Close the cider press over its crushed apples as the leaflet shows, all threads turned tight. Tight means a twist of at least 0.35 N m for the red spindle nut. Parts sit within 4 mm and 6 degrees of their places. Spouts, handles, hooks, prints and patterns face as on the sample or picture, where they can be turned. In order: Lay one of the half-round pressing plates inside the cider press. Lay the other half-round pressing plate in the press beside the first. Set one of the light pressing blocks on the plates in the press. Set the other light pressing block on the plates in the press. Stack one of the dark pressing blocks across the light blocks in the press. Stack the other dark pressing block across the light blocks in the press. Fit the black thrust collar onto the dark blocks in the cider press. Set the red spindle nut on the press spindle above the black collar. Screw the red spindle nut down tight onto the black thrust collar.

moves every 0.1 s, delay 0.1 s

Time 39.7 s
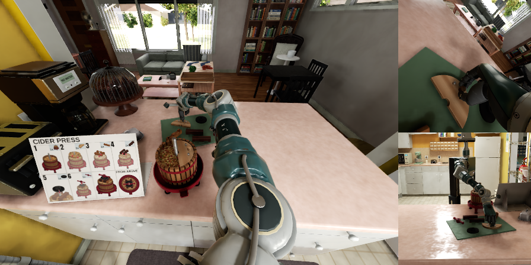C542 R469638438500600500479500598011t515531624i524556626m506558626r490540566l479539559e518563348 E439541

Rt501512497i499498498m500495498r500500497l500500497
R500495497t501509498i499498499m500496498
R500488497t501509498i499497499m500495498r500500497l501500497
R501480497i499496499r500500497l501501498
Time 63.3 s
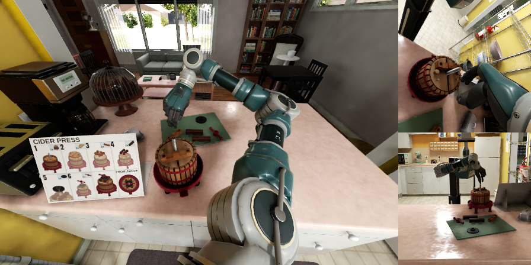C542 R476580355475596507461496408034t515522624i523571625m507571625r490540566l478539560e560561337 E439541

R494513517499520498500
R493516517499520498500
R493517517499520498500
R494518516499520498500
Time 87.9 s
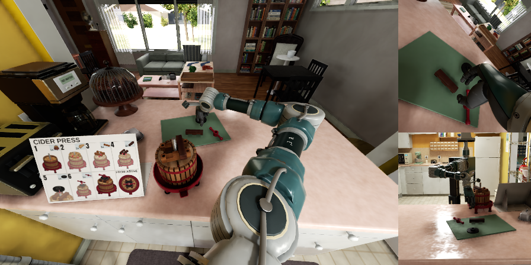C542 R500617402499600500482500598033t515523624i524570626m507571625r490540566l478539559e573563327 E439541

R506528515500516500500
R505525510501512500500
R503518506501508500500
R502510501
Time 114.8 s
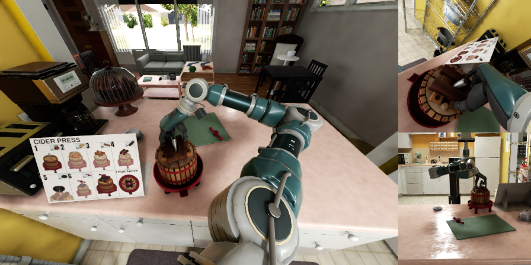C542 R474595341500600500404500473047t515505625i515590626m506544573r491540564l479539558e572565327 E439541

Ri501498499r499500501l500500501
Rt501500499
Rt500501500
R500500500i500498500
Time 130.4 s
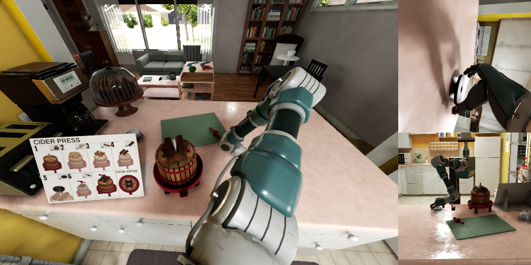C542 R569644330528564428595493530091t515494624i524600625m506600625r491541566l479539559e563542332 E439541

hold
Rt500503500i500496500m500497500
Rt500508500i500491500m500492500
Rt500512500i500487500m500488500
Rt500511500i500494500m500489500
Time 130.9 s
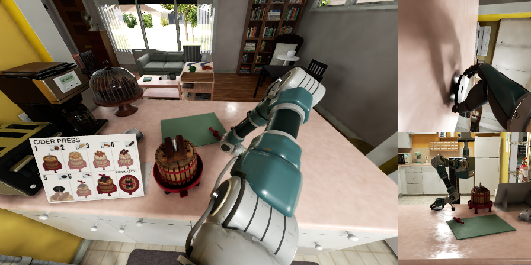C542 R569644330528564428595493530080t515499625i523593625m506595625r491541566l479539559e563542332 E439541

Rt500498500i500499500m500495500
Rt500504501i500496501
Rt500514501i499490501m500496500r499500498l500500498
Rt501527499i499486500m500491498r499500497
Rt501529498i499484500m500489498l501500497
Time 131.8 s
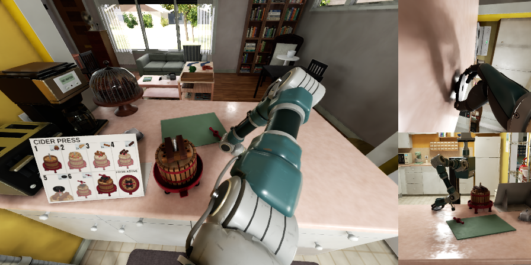C542 R569644330528564428595493530064t514506625i524594625m506575624r490540561l479540556e563542332 E439541

Rt503523498i498477499l500500498
Rt503522498i498481500m500501500r500501497l500501498
Rt503521498l500501498
Rt503520499i498482500m500502501r500501498l500501498
Rt502518499i498483500m500502500r500501498
Rt502516499i498484500m500503500l500501499
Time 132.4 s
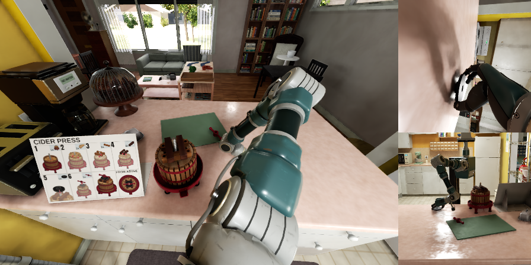C542 R569644330528564428595493530064t515505625i524593625m506575624r490541557l478541552e563542332 E439541

Rt502515499i498485500m500503500r500501499
Rr500502499
R499500499t502515500
R499494499
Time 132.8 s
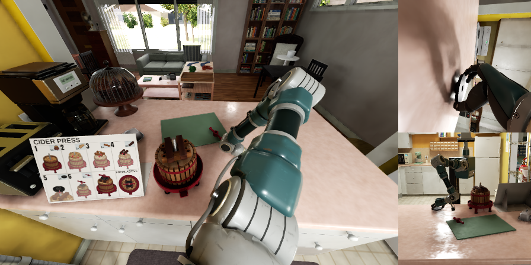C542 R569644330528564428595493530067t516504624i524593625m506579624r490543556l478542551e563542332 E439541

R499488499
R500485499t500515500i499484500
R499486499t499515499
R499492499t499512499i500489500m500496500
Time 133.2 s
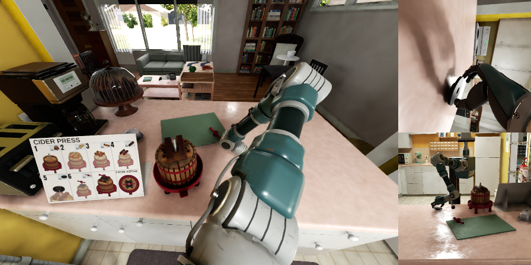C542 R569639330528564429595493530050t517515625i523581625m506579624r490543555l478542551e563539331 E439541

Rt498491500i501506500m500507501r500497508l501498506
hold
hold
Ri500503500
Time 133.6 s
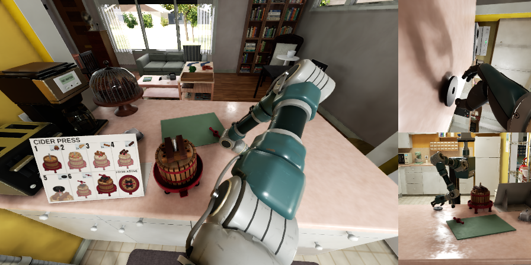C542 R569638330528564429595493530058t515511624i524583625m506584625r490540562l479540556e564537330 E439541

Rr500500502l500500502
R501501493502500500500r500500502
R502501486504501500500r500500502
R504502477506501501500r500500502l500500501
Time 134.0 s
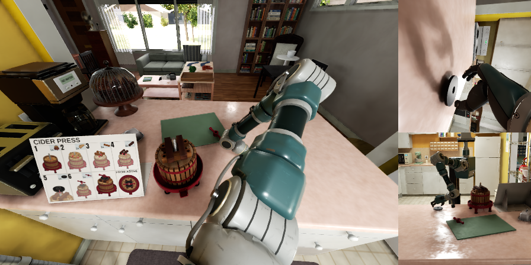C542 R569638329528565429595493530062t515508624i524585625m506585625r490540565l478540558e564537330 E439541

R505504471508502501500
R505509474509502502500
R503515484509501502500l501499501
R500515496507500502500
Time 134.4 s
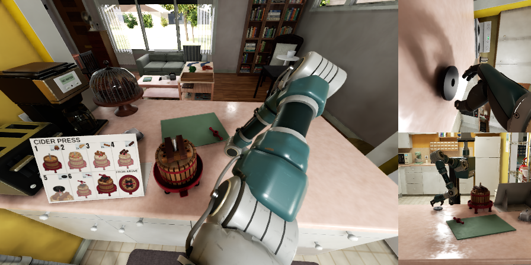C542 R571641320524573436596491527062t515508624i523585625m506585625r490540566l478540559e564532328 E439541

R497510504504500502500
R496505509503500501500
R495502511502500501500
R494500517503500501500
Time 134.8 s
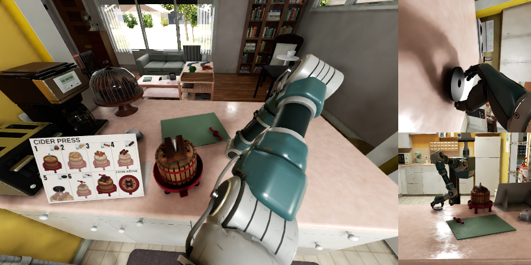C542 R570645322523577441596491526063t514508624i523585625m506585625r490540566l479539560e564534328 E439541

R493500524503500501500t501501500
R492500528503500501500
R492500528503500501500t501502500
R492500528504500501500
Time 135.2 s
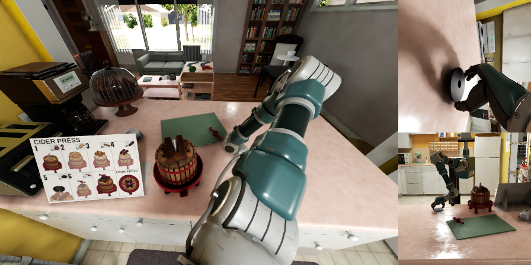C542 R568644332522580444596492526064t514507624i523586625m506585625r490540566l479539560e564535329 E439541

R492500528504500501500t501502500
R492500528503500501500t502502500
R492500528503500501500t502503500i501498501
R492500528504500501500
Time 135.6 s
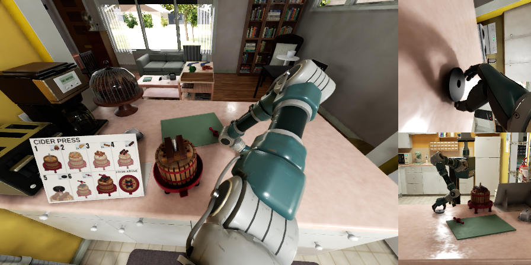C542 R565644343520583447596492525063t515508624i523586625m506585625r490540566l479539560e564537330 E439541

R492500528504499501500
R492500528504499501500i500497500
R492500528503500501500
R492500528504500502500
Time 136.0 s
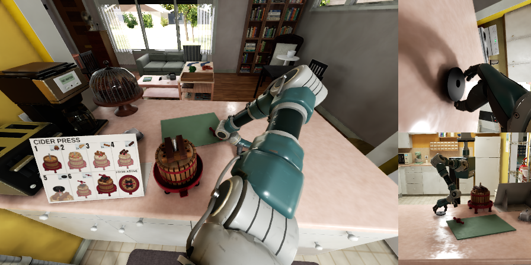C542 R561644355519585452596493526063t515508624i524586626m506585625r490540566l479539560e563541332 E439541

R492500528504500501500
R493500524503500501500
R494500519502500501500t500502500
R497500511
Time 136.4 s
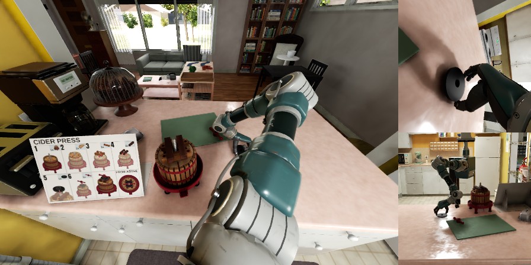C542 R558644366517588455597494525062t516508624i524585626m506585625r490540566l479539560e562545333 E439541

hold
R500500500501500500500
Ri499499499
Rt500502501
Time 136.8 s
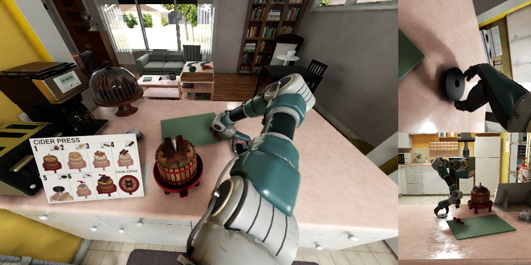C542 R558644368517588456597494525062t515508624i524585626m506585625r490540566l479539560e562546334 E439541

R500495496
R501488494500499500500t500501501
R501476494500495501500t500497500i500503500m500503500
R500468496498489503500t500495499i500504500e511474485
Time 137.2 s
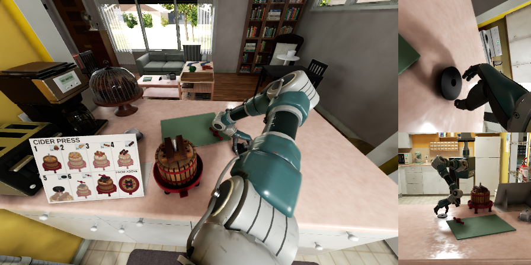C542 R558641367518588456596494526060t515510625i523584625m506586625r490540566l479539560e562544333 E439541

R499471499497484504500e511475484
R499484500497482505500e508483488
R498495501497481505500t500499500
R498500502497481505500
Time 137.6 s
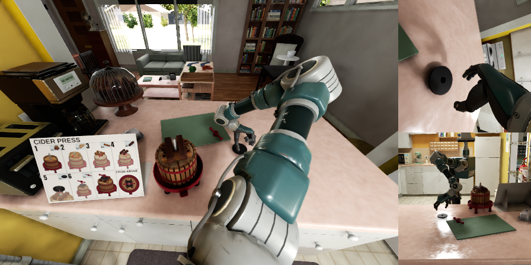C542 R558631368522588458588500547068t515505624i523588625m506588625r490540566l479539560e566535328 E439541

R497500501497480505500
R497500501497480505500
R497500500497480505500
R498501501497481504500
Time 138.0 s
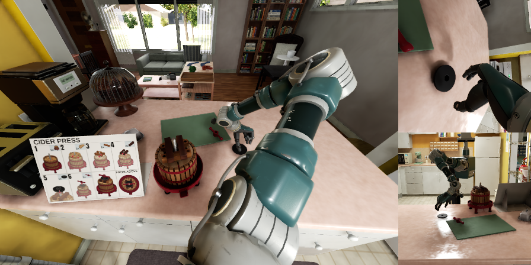C542 R557631369528588461571508570068t515505624i523588625m506588625r490540566l479539560e568530324 E439541

R498501501497481504500
R498500501497481505500
R498500501497480505500
R498500501497480505500
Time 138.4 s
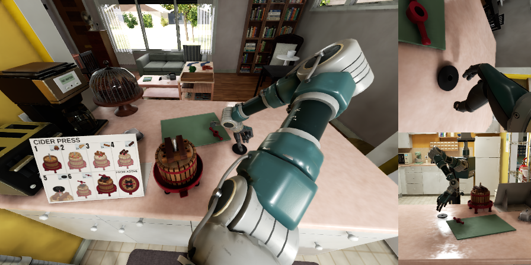C542 R557631370532588465549516586068t515505624i523588625m506588625r490540566l479539560e569526321 E439541

R497501501497481505500
R497500501497481505500
R497501500496481505500
R498500501497480505500
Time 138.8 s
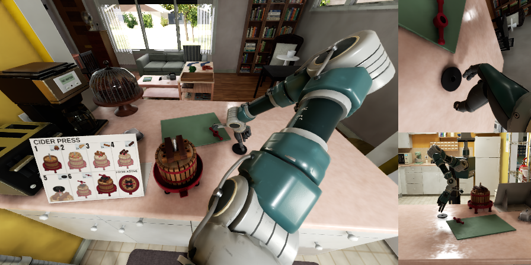C542 R556631371535589471522522595068t515505624i523588625m506588625r490540566l479539560e571523317 E439541

R498500501497480505500
R498500501497481505500
R498501500497481505500
R498501501497481505500e505496491
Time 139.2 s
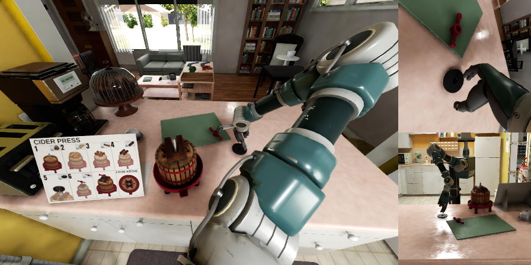C542 R555631372537590477494527596068t515505624i523588625m506588625r490540566l479539560e572520313 E439541

R498500501497481505500
R498500501497480505500
R498500500497480505500
R498501501497480505500
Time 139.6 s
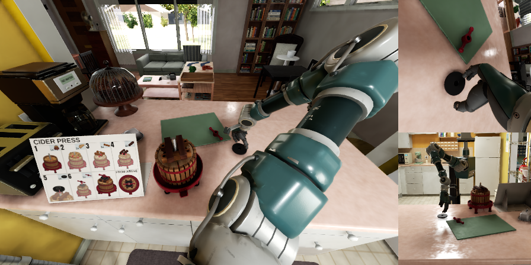C542 R554630373536592483466530589068t515505624i523588625m506588625r490540566l479539560e574518311 E439541

R498501501496480505500e513510493
R498502500496480505500
R497502500496480505500
R497501500497480505500
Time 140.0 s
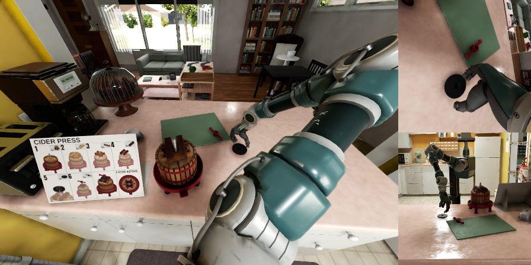C542 R554631374533594488441530575068t515505624i523588625m506588625r490540566l479539560e578521308 E439541

R496500500497480505500
R497501500497480505500
R497501501496480505500
R498501502497480505500
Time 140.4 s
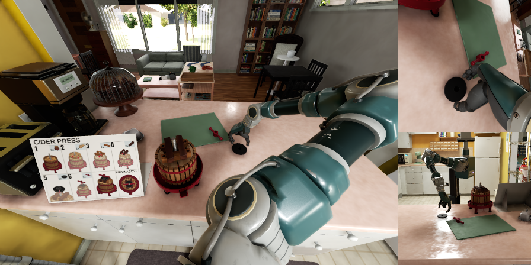C542 R553631375529595493421528554068t515505624i523588625m506588625r490540566l479539560e586533304 E439541

R498501502497480504500
R498503501497480504500
R498506500497481504500
R499509500497483504500
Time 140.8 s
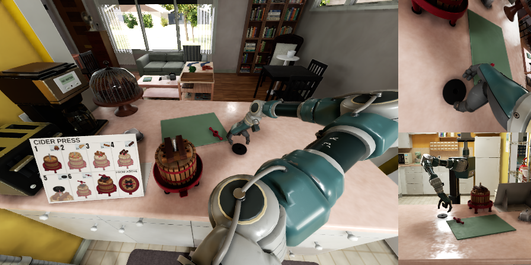C542 R552631376524597496407524529068t515505624i523588625m506588625r490540566l479539560e589543304 E439541

R500509499498486503500
R499507499499490502500
R499504499499495501500
R499502499
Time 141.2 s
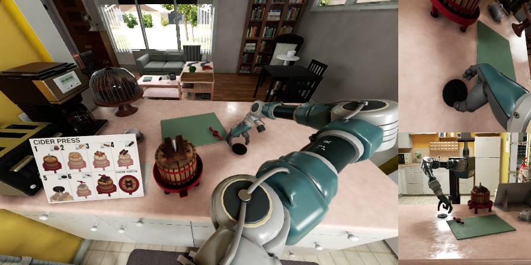C542 R552634376521598498403521511068t515505624i523588625m506588625r490540566l479539560e589549306 E439541

hold
hold
R500506499504500500500
R501511498507499500500
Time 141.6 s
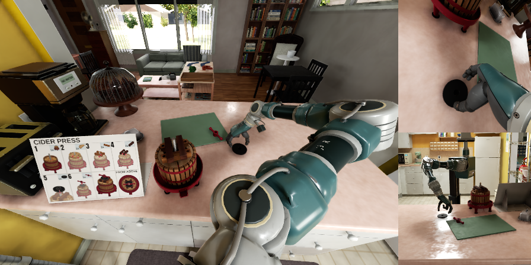C542 R552635376521598498403521511068t515505624i523588625m506588625r490540566l479539560e589550306 E439541

R501515498506499500500
R500516499
R499515500
R499512500500500501500
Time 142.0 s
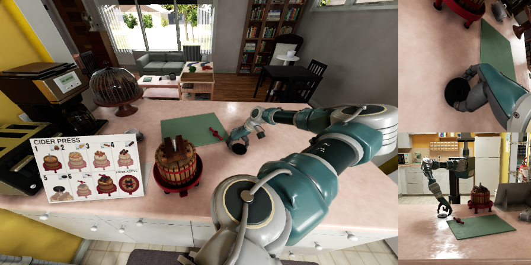C542 R553640376521598504403520511068t515505624i523588625m506588625r490540566l479539560e590551305 E439541

R499507499501500503500
R501505498501500504500
R504503498501500505500
R505504498500500507500
